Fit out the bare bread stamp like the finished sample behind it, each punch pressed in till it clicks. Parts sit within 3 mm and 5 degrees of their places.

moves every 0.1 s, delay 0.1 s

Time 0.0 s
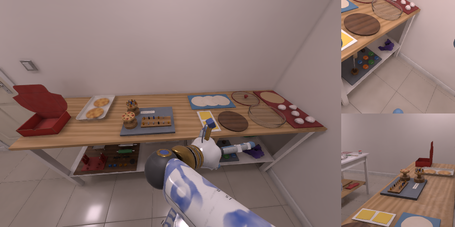C542 R542587309579540547543520412142t500418647i571541647m429541647e548541223

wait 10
R499500501t500506500i495497500m505497500
R499501502t500512500i490494500m510494500
Rt500511500i490494500m510494500
Rt500509499i491495499m509495499
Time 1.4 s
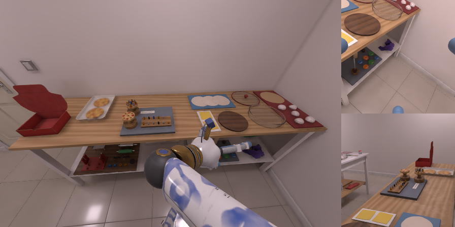C542 R542587310579540547543520412130t500427647i563536647m437536647e547541224

R500500500t500506500i491495500m509495500
Rt500505500i490495500m510495500
Rt500506500i490494500m510494500
Rt500507500i490494500m510494500
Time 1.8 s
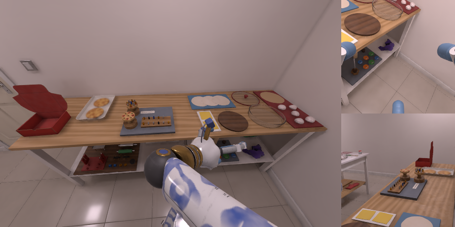C542 R542588310579540547543520412107t500435647i552530647m448530647e547541224

Rt500508500i490494500m510494500 B501501500
Rt500508500i490494500m510494500 B505508500
Rt500508500i490494500m510494500 B511519500
Rt500508500i490494500m510494500 B518531501
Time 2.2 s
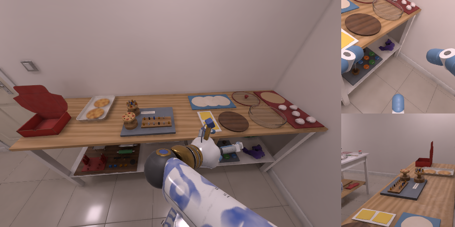C541 R542588310579540547543520412082t500445647i540523647m460523647e547541223

Rt500508500i489494500m511494500 B524540501
Rt500511500i489494500m511494500 B529547501
Rt500512500i489494500m511494500 B531551501
Rt500512500i489494500m511494500 B532553501
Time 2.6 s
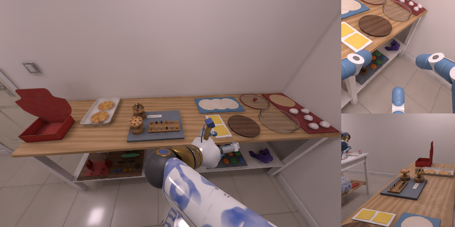C542 R542588310579540547543520412052t500459647i526515647m474515647e547541224

Rt500512500i490494500m510494500 B531552501
Rt500513500i495497500m505497500 B529549501
Rt500513500i496497500m504497500 B525542501
Rt500508500i497498499m503498499 B520533500
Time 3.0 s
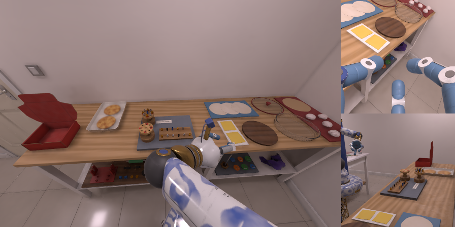C542 R542588310579540547543520412030t500473647i518510647m482510647e550541222

Rt500512494i481489490m519489490 B513522500
Rt500503500i499500500m501500500 B506510500
Rt500508497i492495496m508495496
Rt500495503i508505504m492505504
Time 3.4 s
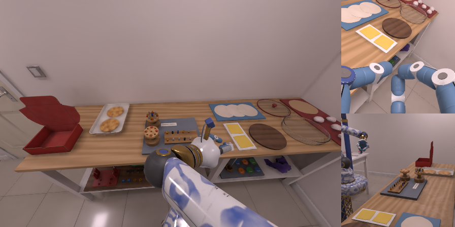C542 R542587310579540547543520412009t500483645i509505644m491505644e547541224

Rt500499502
hold
hold
hold
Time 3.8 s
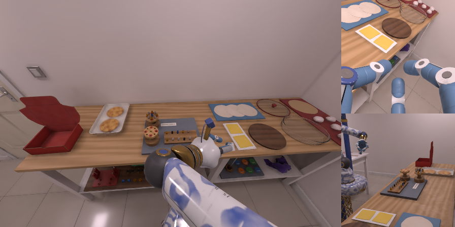C542 R542588310579540547543520412019t500482647i515509646m485509646e547541224

hold
R500501501500500501500
R497506503501502505500
R491516509504505513500
R484528517507509523500e485494512
R477538524510515534500e480493516
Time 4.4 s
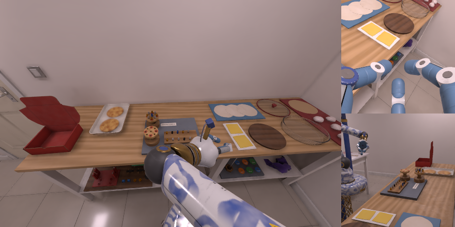C541 R540591311577546545537526411019t500482647i515509647m485509647e546540226

R468544531514523544500e479492523
R461545539517532552500e480492530
R457539547519540557500e483492535
R459529556520547558500e488494538
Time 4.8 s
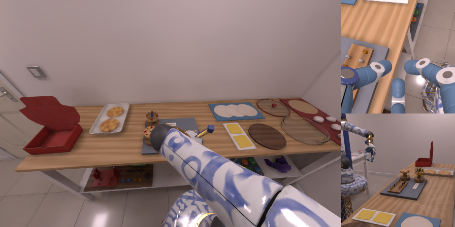C542 R527610324552577536482551416019t500482647i515509647m485509647e537536237

R466517565519552558500e494496539
R477505570518553555500e499498536
R490495569516551549500e503499532
R502489562514544542500
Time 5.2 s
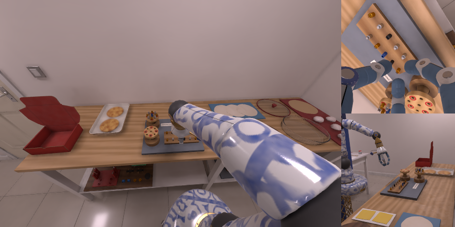C542 R511619350507592538405518475019t500482647i515509647m485509647e534534254

R508488549511534532500
R509491532508523521500
R505495516504511511500
hold
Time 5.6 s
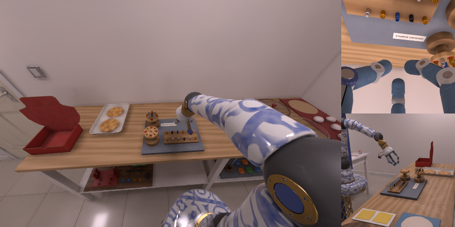C542 R513615372489584554408471526019t500482647i515509647m485509647e536535263

hold
R500501501500500499500
R499510507495500498500
R497520514490500498500
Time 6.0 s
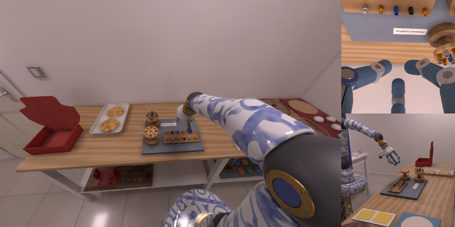C542 R513615373488583555409468528019t500482647i515509647m485509647e536535264

R495528520486500497500
R495533520483500496500
R496535518482500496500
R497534515483500496500
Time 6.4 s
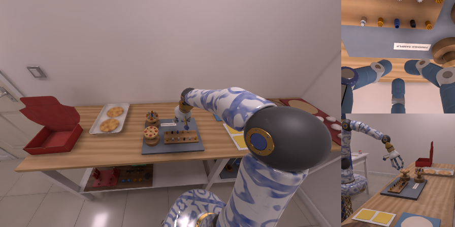C542 R511626380492592537408479533019t500482647i515509647m485509647e540539284

R498533512483500496500
R498533509483500496500
R499528506485500496500
R499521503489500497500
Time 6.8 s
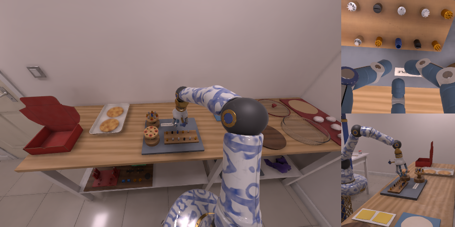C542 R511641385498599512407494537019t500482647i515509647m485509647e540551306

R500511501494500499500
hold
hold
hold
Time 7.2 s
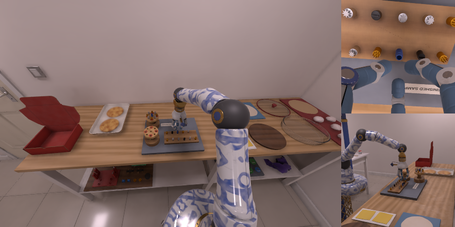C542 R511647385500600500407500537019t500482647i515509647m485509647e539557314

hold
hold
R499514499e503504504
R499528497
R500528498
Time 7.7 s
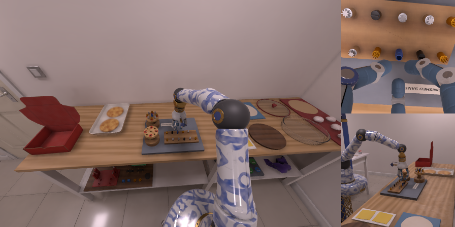C541 R510651385500600501407500537019t500482647i515509647m485509647e539559315

R501519499t500504500i498498500m502498500
R501510499t500506500i496497500m504497500
R500505500t500506500i496497500m504497500
R500502500t500506500i495498500m505498500
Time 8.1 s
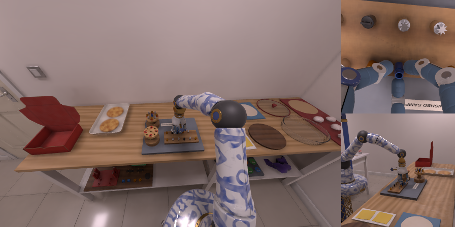C542 R510659384500600501407500537013t500487647i513507647m487507647e539560317

Ri495497500m505498500
Rt500504498i495497497m505497497
R500499500t500507495i490494493m510494493
R500493500t500511493i486492490m514492490
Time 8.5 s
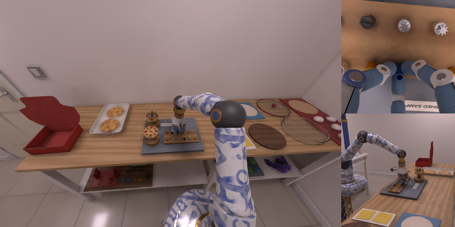C542 R510659384500600501407500537009t500489647i511507647m489506647e539560317

R499484499
R493478497500501500500m513493492
R485474495500502500500t500510495
R474473492500502500500
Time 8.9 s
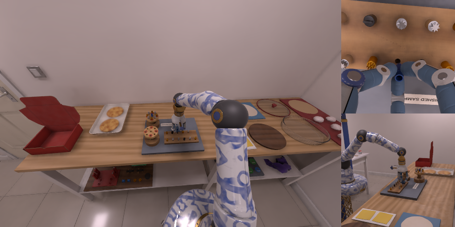C542 R509653384500600501407500538007t500490646i511506646m489506646e539558315

R466473490500502500500
R462476489500503500500
R461478488
R460480487499502500500
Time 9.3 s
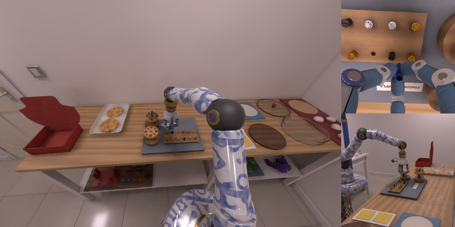C542 R496642380500600501409500541007t500490646i511506646m489506646e533555311

R458481487499503500500
R457484487
R459486487500502501500
R467491490500502501500
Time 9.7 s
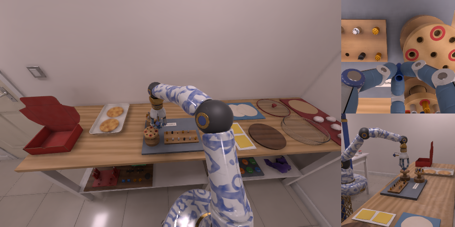C542 R478634375501600501410500544007t500490646i511506646m489506646e524555310

R476497493500502500500
R487500497
R496500499
hold
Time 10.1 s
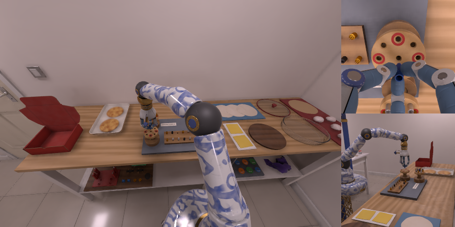C542 R467632372501600501412500547007t500490646i511506646m489506646e519557310

hold
R501507500t500512493i484491490m516492490
R502513501t500519488i476486482m525488482
R502514501t500521487i473484480m527486480
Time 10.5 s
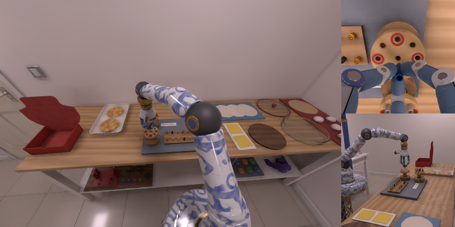C542 R467633372501600501411500546007t500490646i511506646m489506646e519557310

R501512500i473484479
R501510500m527486480
R501510500
R500510501
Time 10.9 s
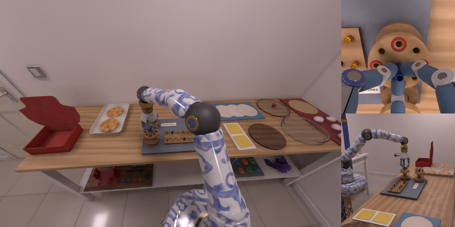C542 R468638372500600501411500546006t500491646i511506646m490506645e519558311

R500511501
R500514501
R500516501t500516491i479488486m521489486
R500516501t500505497i492496496m507496496
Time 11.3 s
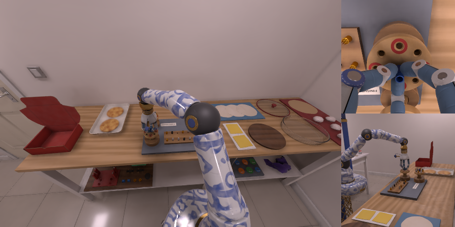C541 R467640372500600502411499546005t500491645i511506645m490505645e518558312

Rt500499500i500500501m500501500
R500506501t500498501i500501501m499502501
R500498501t500497501i501501501m499503501
R500496500t500497501i502502501m499503501
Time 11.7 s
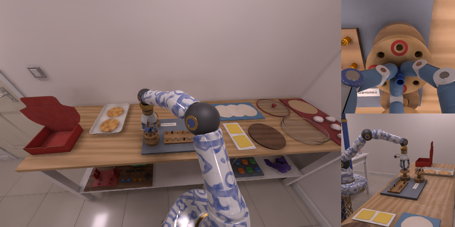C541 R467641372500600501411500546008t500490645i512506645m488504645e519558312

R500496500t500496500i502502500m498503500
R500496500i502502500
Rt500497500i501501500m499501500
Rt500497500
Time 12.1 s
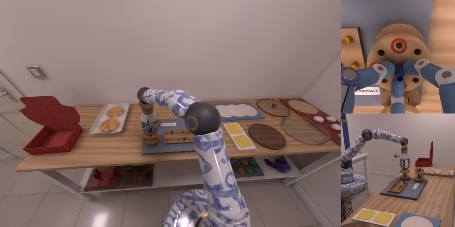C542 R468639372500600501411500547015t500486646i514508646m486507646e519558311

Rt500498501m499501501
Rt500498501i501500501
hold
R500497500
R500488499
R502479499500501500500
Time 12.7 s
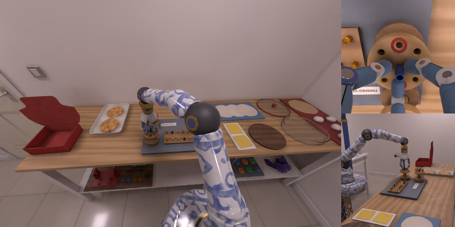C542 R468639372500600501411500547019t500482647i516509647m485508647e519558311

R513482498500504500500
R525492497500506500500
R536507495500508500500
R540520494500508500500
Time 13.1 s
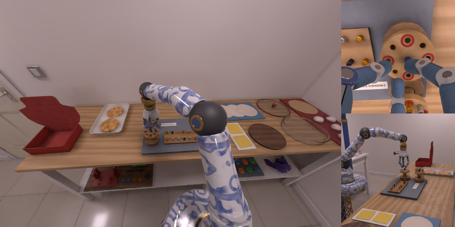C542 R473632371500600501414500551019t500482647i516509647m485508647e522554308

R538530495500508500500
R532535496499508500500
R523531497499508500500
R514524498500507500500
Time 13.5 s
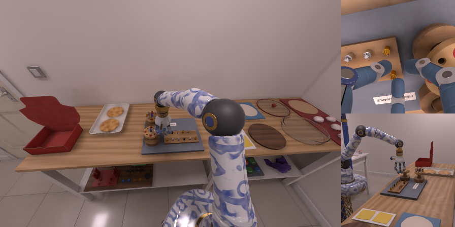C542 R489644369500600501421500561019t500482647i516509647m485508647e529550305

R507513499
R502504500500502500500
R500500500
hold
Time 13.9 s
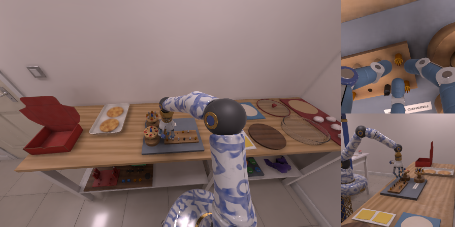C542 R492651368500600501425500567019t500482647i516509647m485508647e530551306

R500501500
R500508500
R500515500
R501518500
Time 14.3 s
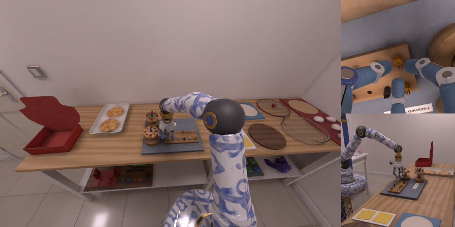C542 R492653368500600501425500567019t500482647i516509647m485508647e530551306

R501516500t500503500i497499500m502499500
R500511500t500505500i495498500m504498500
R500505500t500505500i495497500m505498500
R500502500t500505500i495497500m505498500
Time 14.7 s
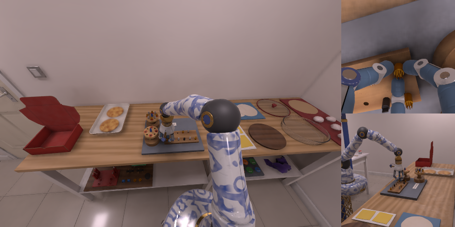C542 R493659368500600500425500567013t500486647i513507647m487507647e529554309

Rt500505500i494497499m505497500
Rt500502499i495498498m504498498
R500499500t500506496i490495494m509495494
R500492500t500510494i486492491m513492491
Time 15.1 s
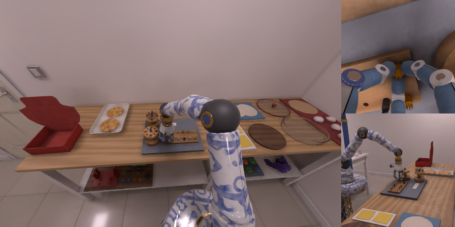C542 R493659368500600501425500567008t500488647i511506647m489506647e529554309

R500483500t500511494i486492490m513492491
R497474500i486492491
R491467500m513493492
R481460501t500510495i487492492
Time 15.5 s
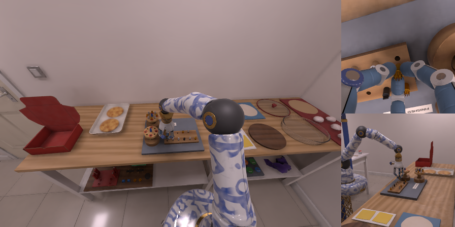C542 R491649368500600501425499567007t500488646i510506646m490506646e529551305

R473458502
R465460502
R459466503500499500500
R454477504
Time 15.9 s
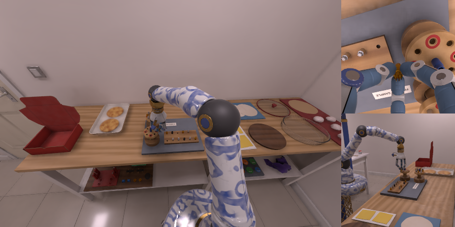C542 R479633369500600501425499567007t500488646i510506646m490506646e525550304

R452488504
R460501503
R473511502
R487509501
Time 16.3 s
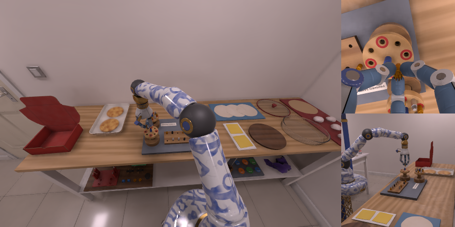C542 R461630371501600501425500566007t500488646i510506646m490506646e515557309

hold
hold
R501500500
R500501500t500512493i484491490m516491490
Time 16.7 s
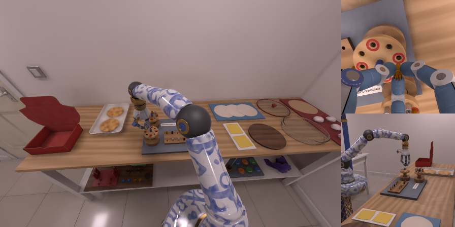C542 R459632371500600501425500566007t500488646i510506646m490506646e513559310

R500507500t500519488i476486482m524487483
R500513500t500522487i473484479m526485480
R500514500t500521487m526485479
R500512500i473484478
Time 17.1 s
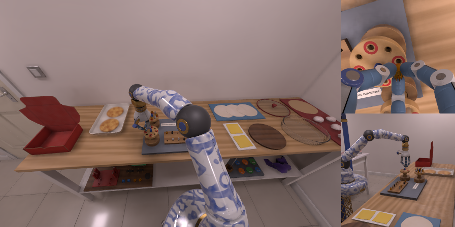C542 R459636371500600501425499566006t500489646i510506646m490506646e513560311

R500510500
R500510500
R500510501
R500511501
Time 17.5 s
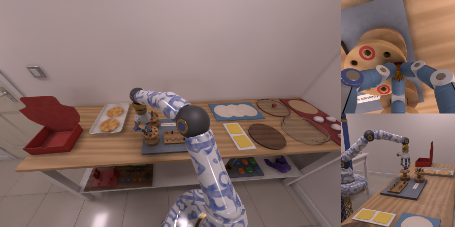C541 R459640372500600501425499566006t500490645i510506646m490506645e512561312

R500513501
R500514501t500515491i479487485m520488486
R501515501t500505498i492495496m507495496
R502514501t500499501i500499501m500499501
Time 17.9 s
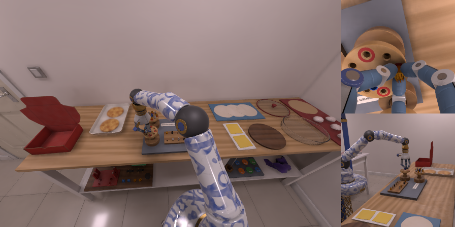C541 R458641372499600502425498566006t500490644i510507646m491507645e512561313

R502506501t500498501i500500501m499500501
R503499501t500496501i501499500m498500500
R503497501t500496501i502500500m498500500
R502497500t500496500i503501500m498501500
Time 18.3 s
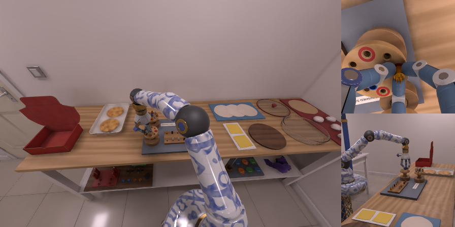C542 R459640371500600501425499566011t500487645i512507646m488507646e512561312

R500496499
R500497500t500499500
R500498500t500499500i501501500m499500500
Rt500498501i501501500m498501500
